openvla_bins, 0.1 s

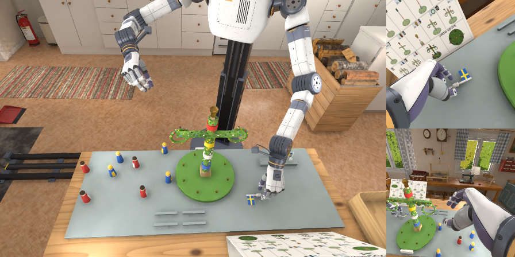R -169 -163 832, 51 81 29, -17 42 -89, 36, tips 15 21 125, 24 72 125, 7 72 126, -10 40 66, -21 39 59. L 288 271 929, -21 67 71, 0 -73 69, 13, tips 15 -27 125, 15 -67 126, 6 -43 74, -10 -40 66, -21 -39 60. Base. Camera 891, 4 -69 -72

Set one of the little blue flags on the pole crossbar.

128 128 128 128 128 128 95 128 128 128 128 128 128 128 128 128 128 128 128 128 128 128 127 131 131 128 128 128 34 128 126 128 129 130 128 128 128 128 128 128 128 128 128 128 128 128 128
